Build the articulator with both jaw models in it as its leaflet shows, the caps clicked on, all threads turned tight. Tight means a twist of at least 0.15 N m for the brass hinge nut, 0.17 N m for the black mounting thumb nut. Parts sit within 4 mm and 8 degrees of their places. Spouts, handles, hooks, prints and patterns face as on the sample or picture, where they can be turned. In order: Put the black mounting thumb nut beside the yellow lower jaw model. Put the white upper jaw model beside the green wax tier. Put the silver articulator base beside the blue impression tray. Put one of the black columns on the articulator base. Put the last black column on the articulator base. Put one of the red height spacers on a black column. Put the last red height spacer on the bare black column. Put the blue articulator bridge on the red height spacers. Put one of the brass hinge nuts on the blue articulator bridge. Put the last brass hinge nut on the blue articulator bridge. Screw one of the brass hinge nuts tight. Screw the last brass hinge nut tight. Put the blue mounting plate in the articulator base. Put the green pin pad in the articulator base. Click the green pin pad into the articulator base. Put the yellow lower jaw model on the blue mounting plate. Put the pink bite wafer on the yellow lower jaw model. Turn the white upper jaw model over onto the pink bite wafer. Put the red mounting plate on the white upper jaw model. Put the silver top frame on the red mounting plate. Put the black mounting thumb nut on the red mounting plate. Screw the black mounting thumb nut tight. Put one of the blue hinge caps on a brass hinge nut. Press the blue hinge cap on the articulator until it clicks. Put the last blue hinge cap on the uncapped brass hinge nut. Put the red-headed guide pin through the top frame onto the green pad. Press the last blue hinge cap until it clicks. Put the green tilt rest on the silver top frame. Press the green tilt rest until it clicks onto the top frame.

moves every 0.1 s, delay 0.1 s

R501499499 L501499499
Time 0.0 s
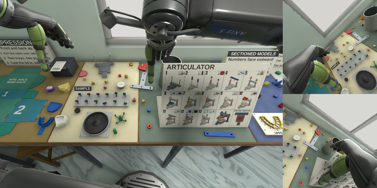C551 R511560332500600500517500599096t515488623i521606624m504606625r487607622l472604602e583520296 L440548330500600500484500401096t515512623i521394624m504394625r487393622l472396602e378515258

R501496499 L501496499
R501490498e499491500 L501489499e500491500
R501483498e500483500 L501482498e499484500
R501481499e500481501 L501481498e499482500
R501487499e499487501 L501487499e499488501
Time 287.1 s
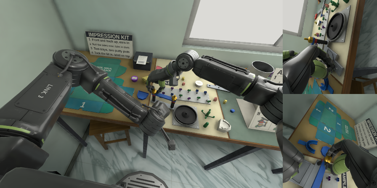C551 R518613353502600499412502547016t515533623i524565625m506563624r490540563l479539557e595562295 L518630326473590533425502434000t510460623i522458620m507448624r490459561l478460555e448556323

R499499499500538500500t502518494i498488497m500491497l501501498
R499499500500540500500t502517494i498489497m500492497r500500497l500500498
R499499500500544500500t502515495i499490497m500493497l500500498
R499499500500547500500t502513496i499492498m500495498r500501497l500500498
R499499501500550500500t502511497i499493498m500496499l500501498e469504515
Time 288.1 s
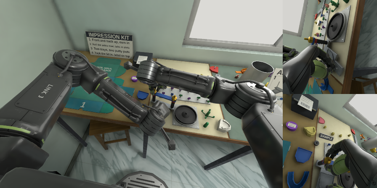C551 R517613353499600499564501577017t513529624i524562625m506561625r490542556l478541551e574565302 L518631326473590533425502434000t511460623i522457620m507448624r490459561l478460555e448556323

R500498501500532499500t501502500i500499500m500499500r500500501
R500498501499506499500t500499500i500501500m500501500r501499500l500499501e493487502
R501499501499477500500t501497500i500503500m500503500e519479500
R501499500499455501500
R502500498499446501500i500503500
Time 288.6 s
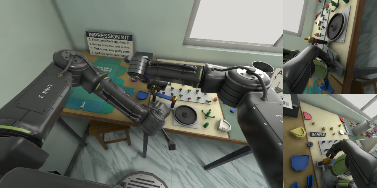C551 R517612353500600500574500567023t513526625i524564625m506564625r491541556l478541552e565555305 L519630325473591533425502434000t511460623i522458620m507448624r490459561l478460555e448556323

R501500498500444501500
R501500498500444500500
R500500499500445500500m500501500r500500502l501500501e542495483 Lt501498499
R500499500500450501500t501500500i500501500m500502500r499499504
R500499500499454501500m501502500l501498505
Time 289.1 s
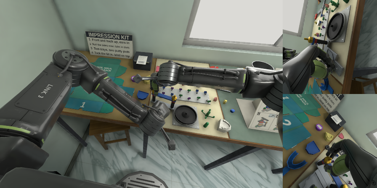C551 R518612353501600500472501596025t514526624i524566625m506566625r491541558l478541553e593551297 L518630326473590533425502434000t510461623i522458620m507448624r490459561l478460555e448556323

R500499500499458501500r499499506
R501499500500462501500l500499503
R501499501500465501500r500501503l500500503
R500499501500465501500r500500502
R499499501501464501500r500500502
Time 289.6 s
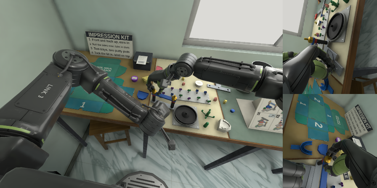C551 R518612353501600499416501554026t515526624i524567625m507567625r490540564l479539558e597553295 L518630326473590533425502434000t510461622i522458620m507448624r490459561l478460555e448556323

R499499500501463501500e486526505
R500499500501460500500e477532507
R500500500500455500500
R499500500500454500500
R499498499501471500500
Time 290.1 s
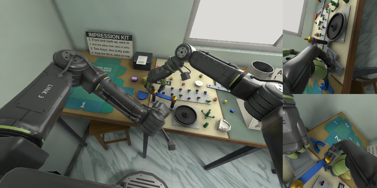C551 R518613353501600500401501488026t515526624i524568625m507567625r490540566l479539559e587564298 L518631326473590533425502434000t510461622i522458620m507448624r490459561l478460555e448556323

R500498499501490500500
hold
Rl500500501
R500500500
Rt500502500i500501500m500499500
R500500499500501500500t501504499i500499500
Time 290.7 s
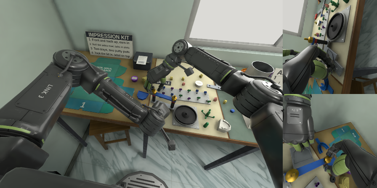C551 R518612353500600501404501471026t515526624i524567625m507567625r490540566l478539560e580563301 L518631325473590533425502434000t510461622i522458620m507448624r490459561l478460555e448556323

R500500499500503499500t501512497i499495499m500495498r500501498l501500498
R500500499499512499500t502520494i499490498m499491497r500500497
R501500499499525500500t502522492i498489497m499489496l501500497 Lt502497500
R501500499500533500500i498489497r500500497l501500497
R500499499500535500500t503520493i498488497m500490496r500500497
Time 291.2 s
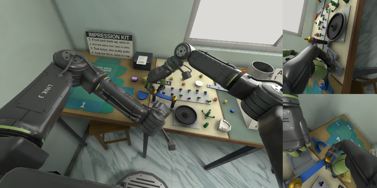C551 R518613353501600500400501497016t515534623i524565625m506564624r490540563l479539557e585564299 L518631325473591533425502434000t510461623i522458620m507448624r490459561l478460555e448556323

R499499499500535500500t503519493l501500498e523492490
R499499499500535500500r500500497l500500498
R500499500500535500500i498489496l500500498
R500499500500535500500t504517494i498491497m500491497r500501497l500500498
R499499500500536500500t504516494m500492497l500501498
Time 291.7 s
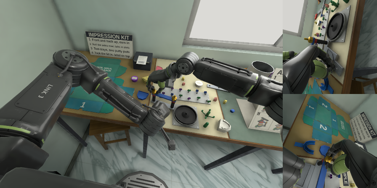C551 R518613352501600500419501558015t514533623i524564625m506564624r490540559l479539554e597560294 L518631326473590533425502434000t510460623i522458620m507448624r490459561l478460555e448556323

R499499500500536500500t504515495i499492498m499493498r500501498
R500499500500536500500r500501499
R500499501500536500500r500501499l500501499
R499499501500536500500t505514496i498493498
R499499501500536499500t505513496m500495498r499501499l500501499e479501511
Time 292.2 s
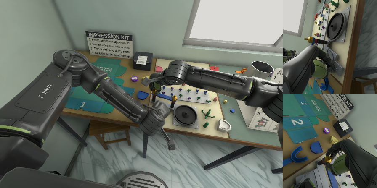C551 R518613352500600499472501596015t513533623i524564625m505562624r490541557l478541552e595560295 L518631326473590533425502434000t510460623i522458620m507448624r490459561l478460555e448556323

R500499500500489500500t507513496r499501499
Rm501497499
Rr500501499
Rt504515495i498490497m500497499
hold
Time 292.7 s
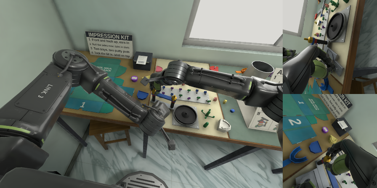C551 R518613352500600499470501595015t516533623i524565625m506561624r490543556l478542551e594560296 L518630326473590533425501434000t510460623i522458620m507448624r490459561l478460555e448556323

Rt502509498i499494499m500498500
Rt501501500i500499500m501500500
Rt500498500i500502500m501502500
Rt500497500i500503500m500503500
hold
Rm500502500
Ri500499500
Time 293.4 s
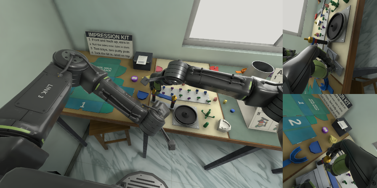C551 R518612352500600499470501595022t515529624i524568626m506564624r490543556l478542551e594560295 L518630326473590533425502434000t510460623i522458620m507448624r490459561l478460555e448556323

hold
R499500499501500499500
R497500500502498497500 Lt501498499
R497499500502497496500
R498499500501498497500t501500500
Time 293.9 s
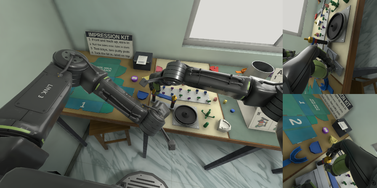C551 R517613352503600502467500595022t515529624i524567626m506564624r490543556l478542551e593559296 L518630326473590533425502434000t510461623i522458620m507448624r490459561l478460555e448556323

Rt500498501i500495500m500497501r500498511l501497509
hold
Ri500494500m500497501
Ri500494500m500501500
Rt501505499i499498499m500498499
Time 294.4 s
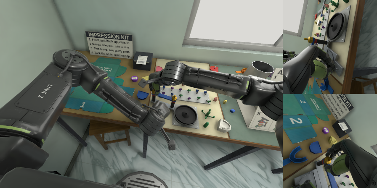C551 R517612352504600502467500594021t515527625i524562626m506563625r490541566l479539560e593559296 L518630325473591533425502434000t510461623i522458620m507448624r490459561l478460555e448556323

Rt502516496i498493497m500493497r500500498l500501498
Rt503526491i498488495m499488495r500500497l501500497
Rt502520493i498489496m499490496
Rr500500497l501501497
Rt502519494m500490496r500500497l501500497
hold
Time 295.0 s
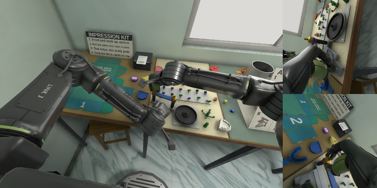C551 R517613352504600502467500594016t515530624i524562625m506561625r490541563l479539557e593559296 L518630326473590533425502434000t510461623i522458620m507448624r490459561l478460555e448556323

Rr500500497l500500498
hold
Rr500501497l500501498
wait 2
R500499499500506500500t502519494r500501498l500501499
R500499499500512500500
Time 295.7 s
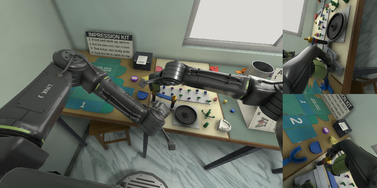C551 R517613352504600502467500594016t515530624i523562625m506561625r490541558l479540552e593559296 L518630325473590533425502434000t510461623i522458620m507448624r490459561l478460555e448556323

R499499500500514500500
R500499500500514500500t503522492i499488496m499488494r499501499l500501499
R500499500500514499500t504525491i498488496m499487494
R500499500500514499500t505528489i498487495m499485493
R500498499500514500500t506528489
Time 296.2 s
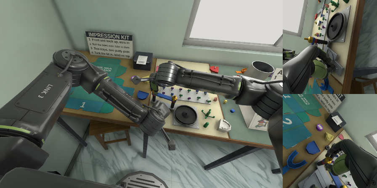C551 R517613352505600501491500600015t512530624i524560625m506561625r490543556l478542551e589560298 L518630325473591533425502434000t510461623i522458620m507448624r490459561l478460555e448556323

R501498500500514500500
R500499500500514500500t509527490i497488496 Li505488506
R500499500500514499500
R500498500500514499500
R501498500500513500500t511527489e489498504 Lt502497499
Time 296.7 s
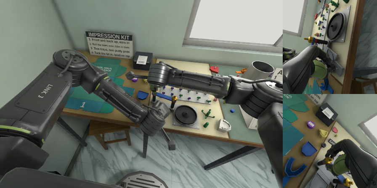C551 R517613352505600500517500599014t510531623i524559625m505561625r490543556l478542551e583562300 L518630325473591533425502434000t510461623i522458620m507448624r490459561l478460555e448556323

R501498500500510500500
R501498500500507500500
R500498500500505500500t512528489
R500498500499505500500
R500498500499505500500
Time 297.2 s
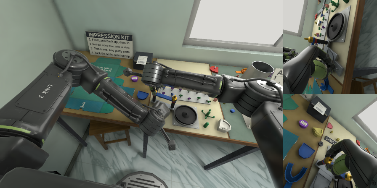C551 R517613352505600499533499595014t510531623i524559625m505561625r490543556l478542551e579562302 L518631326473591533425502434000t510461623i522458620m507448624r490459561l478460555e448556323

R500498500500505500500t513528489i497488495
R501498500500509500500
R501498500500512499500
R500498500500510499500
R500498500500507500500t513528488
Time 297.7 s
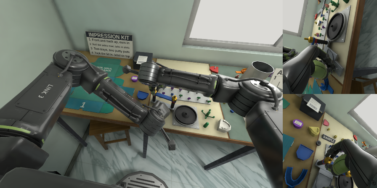C551 R517613353505600499545499589014t512531624i525559625m505560625r490543556l478542551e575563302 L518631326473591533425502434000t510461623i522458620m507448624r490459561l478460555e448556323

R500498499500505500500
R500498499499505500500
R500498500499505500500
R500498500500506500500
R500498500500506500500
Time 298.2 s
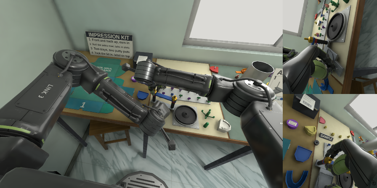C551 R517613352505600498554499584014t512531624i525559625m505560625r490543556l478542551e572564303 L518631325473591533425502434000t510461623i522458620m507448624r490459561l478460555e448556323

R500498500500505500500
R500498500500505500500 Li505487505
R500498500499505500500
R500498500499505500500
R501498499500505501500
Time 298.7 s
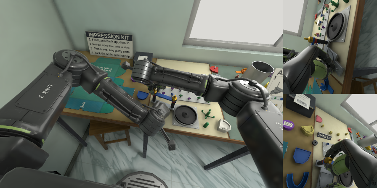C551 R517613353505600498561499579014t514531624i525559624m505561625r490543556l478542551e570564303 L518631325473591533425502434000t510461622i522458620m507448624r490459561l478460555e448556323

R501498499500504501500
Rt512529488m500485493 Li505488506
R500499499500500500500
hold
hold
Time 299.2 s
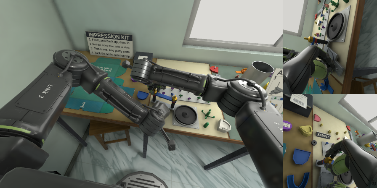C551 R517613352504600498564499577014t514531624i525558624m506561625r490543556l478542551e569564303 L518631325473590533425502434000t510460622i522458620m506448624r490459561l478460555e448556323

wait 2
Rt509521493i497492497m500489495
Rt503506499i499498500m500497499
Rt500499500i500501500m500501500
Rt500497500i500503500m500503500
Rt500495500i500506500m500505500
Rt501496500i500507500m500505500r500499504l500499501
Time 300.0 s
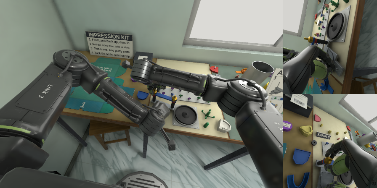C551 R517613352504600498564499577020t514528624i525562625m506564625r490543556l478542551e569564303 L518631325473591533425502434000t510460622i522458620m507448624r490459561l478460555e448556323

Rt501498500i499506500l501498505
Rt501500500i499503500m500501500r500498507l500498504
Rl501498504
Ri500499500r500501503l501498503
Rt500501500r500500502l501499503
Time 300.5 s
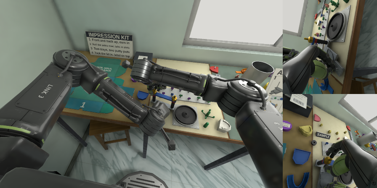C551 R517613352504600498564499577027t515525624i524568625m506568625r490540563l478539556e569564303 L518631326473590533425502434000t510460622i522458620m507448624r490459561l478460555e448556323

Rr500500502 Lt501498500
hold
Rl500501501
R500498500t500504500i500496500m500495500r500500501l500501501
hold
Rt500501500i500499500m501499500
Rt501504499i499501500m500500499
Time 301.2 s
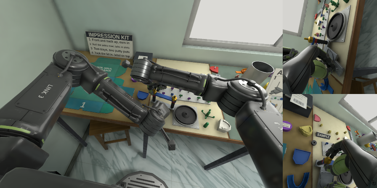C551 R517612353504600498564499577021t515528624i524564625m506564625r490541566l479539559e569564303 L518631326473590533425502434000t510461623i522458620m507448624r490459561l478460555e448556323

Rt501508498i499499500m500498499r500500497l500500498
Rt501506498m500499499l501500497
Rt501505499m500498500r500500497
Rt501506499r500500497l501501498
Rt501507498i500498499m500497499l501501498 Lt502497499
R498500500t501508498r500500497l500501498
R496500500t501509498i500497499r500500497l500500498
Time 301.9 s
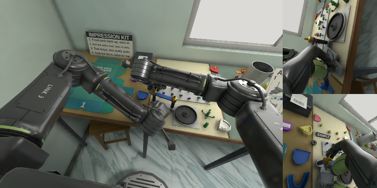C551 R517612353504600498564499577019t515529624i523564625m506563625r490541561l479540555e569564303 L518631326473590533425502434000t510460623i522458620m507448624r490459561l478460555e448556323

R495499499t501510498m500496499l500500498
R494499499t502510497i499496499m500495498r500501497l500501498 L496510497
R493499499m500493498l500501498
R492499499m500492497r500501498
R492500499t502508498r500501498l500501499
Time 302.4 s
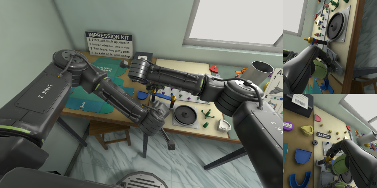C551 R515613352504600498564499576017t514532623i523564625m506565625r490541557l478541552e567564304 L518631326473590533425501434000t510461623i522458620m506449624r490459561l478460555e448556323

R493499499t503508498
R492499498
R492500498
R493500498 Lm500499501
R493499498
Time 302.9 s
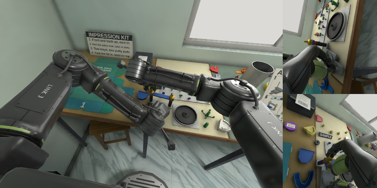C551 R513613352504600498565499576017t513532623i523563625m506565625r490542556l478542551e565565304 L518631326473590533425501434000t510461623i522458620m506449623r490459561l478460555e448556323

hold
R497500498
Rt503508498m500491496r500501500
hold
Rt502507498
hold
R500499499500500500500
hold
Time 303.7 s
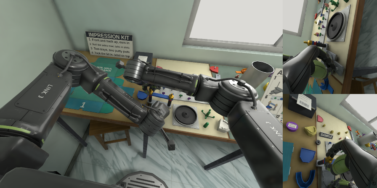C551 R512613352504600498565499576017t515532623i523563625m506566625r490543556l478542551e564565304 L518631325473590533425501434000t510461623i522458620m506449624r490459561l478460555e448556323

hold
hold
R500499499
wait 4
Rt501503500i500499500m500496499
Rt500499500i500501500m500501500
Rt500498500i500503500m500502500
Rt500498500i500502500m500502500 Lt501497499
hold
Rt500499500
R501499499500483501500
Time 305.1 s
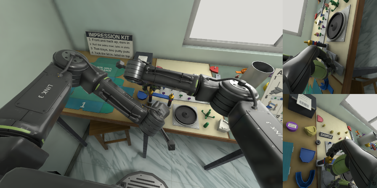C551 R512613352504600498564499576022t515530624i523566625m507568625r490543556l478542551e564565304 L518631326473590533425501434000t510461623i522458620m506449624r490459561l478460555e448556323

R501499498500461501500 Lm500499501
R502499498500449501500m500499499e548492491
R502499498500446501500
R502499498500446501500t500498500i500501500m500499500r500500503l500500502
R501499498500448501500t500497500r500500504l501498505e536493486
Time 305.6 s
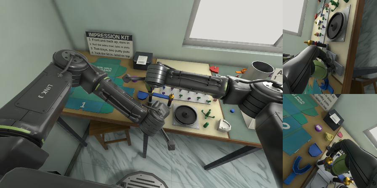C551 R512613351504600500491500600022t515529624i523566625m507568625r490543556l478542551e582562301 L518631326473590533425501434000t510461623i522458620m506449624r490459561l478460555e448556323

R501498499501462501500r500499504
R500498500501483501500t500499501r500497506l500499503
Rt500507501i500493501m500492500r500498506l500499505 Lt502497499
Rt500507499i500498500m500496499r500499504l500499503
Rt501518494i499492497m499491496r500500499l501500500
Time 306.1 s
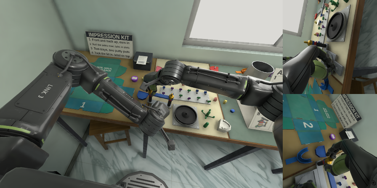C551 R512612351503600503449499586019t515530625i524563626m507565626r490540565l478539559e593560296 L518631326473590533425501434000t510461623i522458620m506449624r490459561l478460555e448556323

Rt503527488i498489495m499487493r500500497
Rt502523491i499491497l501501497
R500498501t501517494i499494499m500488496r500500497
Rt501518493i499494498r500500497l500500498
Rl500500498
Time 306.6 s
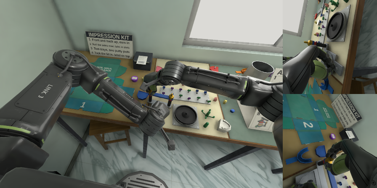C551 R512613351503600503449499586015t516533623i523560624m506564625r490540562l479540556e593561296 L518631326473590533425501434000t510461623i522458620m506449624r490459561l478460555e448556323

Rt501523491i499492497m499487494r500500497l500500498
Rt501526490i499491497m499485494l500501498
Rt501527489m499485493r500501497l500501498
Rt502529488i498490497m499483493l500501498
Rt501527489m499484494
Rt500513496i499495499m500492498
Rt500499500i501500500m501500500r500499501l500500501
Rt500498500i501503500m500503500
Rt500498499m500503499
